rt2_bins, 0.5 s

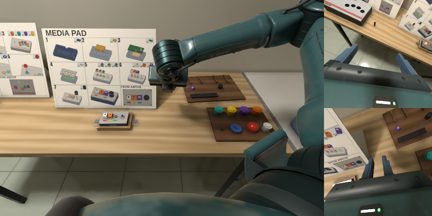R 477 -274 122, 48 -32 -82, -56 -83 0, 24. L 415 377 208, 74 -19 -64, -25 -97 -1, 110. Base. Head -29 45. Camera 100 -39 457, 62 -34 -71, -48 -88 0

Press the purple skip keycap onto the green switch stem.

0 138 56 108 135 137 13 200 128 128 128 128 128 128 0 128 128 128 128 128
